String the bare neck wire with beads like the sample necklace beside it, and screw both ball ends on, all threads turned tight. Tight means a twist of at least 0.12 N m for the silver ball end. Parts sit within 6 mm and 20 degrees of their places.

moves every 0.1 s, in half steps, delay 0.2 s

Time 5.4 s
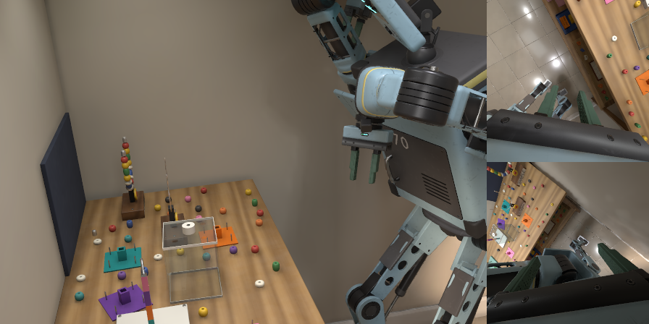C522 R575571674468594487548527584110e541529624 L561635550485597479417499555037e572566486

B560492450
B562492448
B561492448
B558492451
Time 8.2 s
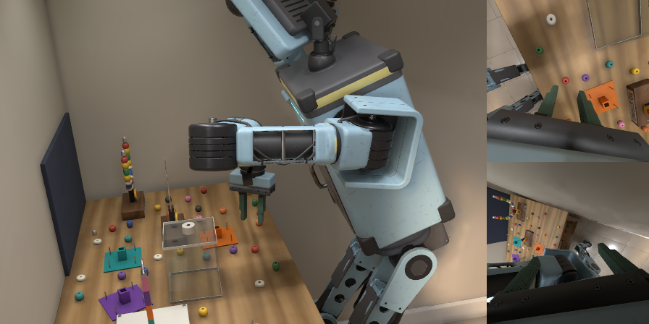C522 R549571675466594498572527564110e501528638 L498669563496600494406498533037e481590495

L504552499508476496500
L502536501505484498500
L500518500503492499500
hold
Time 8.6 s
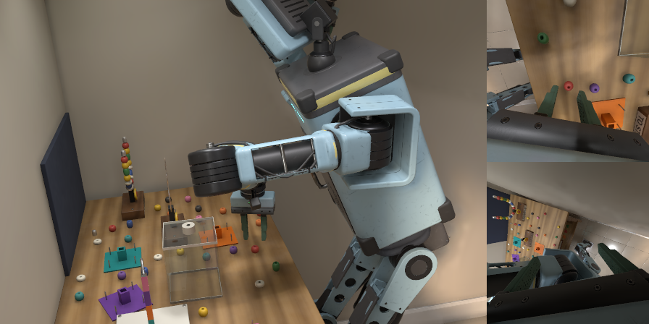C522 R549571675466594498572527564110e501529638 L499680563500600499401500514037e482600492

hold
L499516502500500500500
L497530501
L498534499
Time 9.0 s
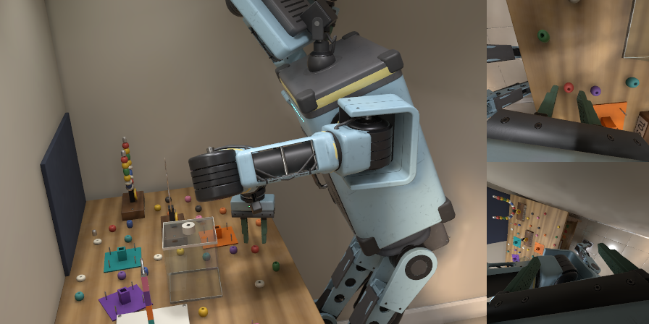C522 R549571675466594498572527564110e501529638 L499682564500600500401500513037e482601492

L498530499
L500518500
hold
hold
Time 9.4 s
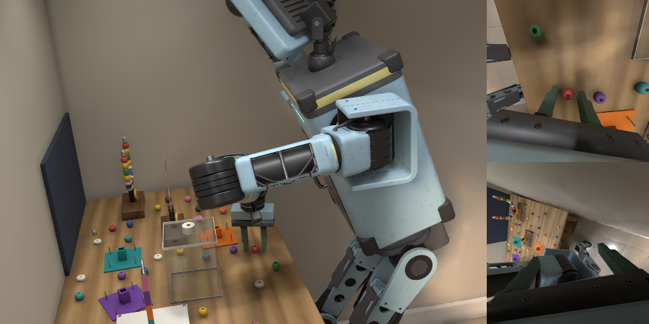C522 R549571675466594498572527564110e501529638 L499688564500600500401500513037e482606493

L500500500500500500463
hold
hold
hold
L497496501500498500500
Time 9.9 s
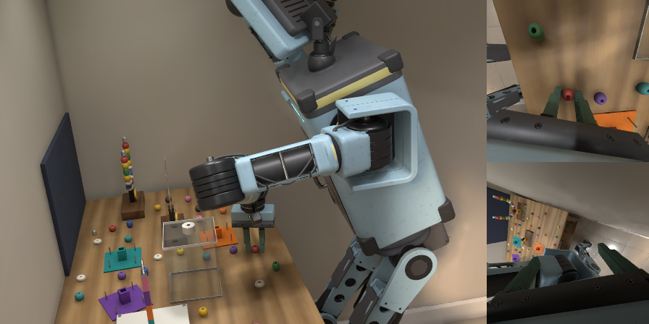C522 R549571675466594498572527564110e501529638 L499688564500600500401500513021e482606493

L488474504500490500500
L475452506500480500500
L456436510500470500500e499456491
L442426514500466500500e499450497
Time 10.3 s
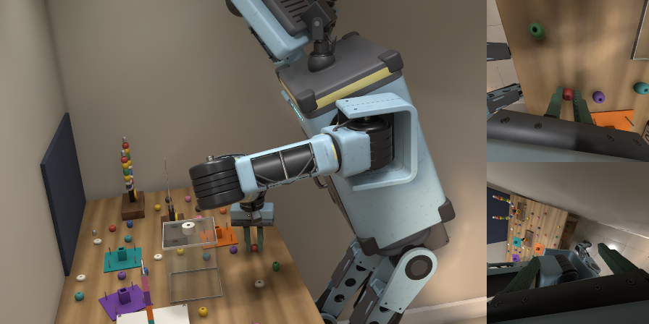C522 R549571675466594498572527564110e501529638 L497684564500600500400500508020e482603492

L437420516500464500500e500452500
L437420516500464500500e501456503
L437418516502464501500e501456509
L439418517500464500500
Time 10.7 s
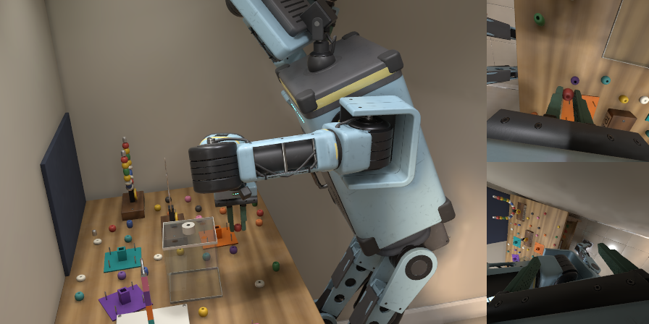C522 R549571675466594498572527564110e501528638 L484668567500600500402500482020e482592492

L440420515500464500500
L438418514500464500500
L438420514500464500500
L440420515499464502500
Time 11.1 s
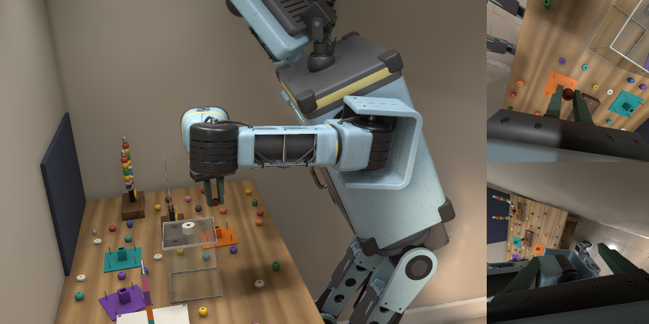C522 R549571675466594498572527564110e501529638 L470650571500600500411500455020e482583495

L440420515499464502500
L437418516502464501500
L437420516502464501500
L440426515500466500500
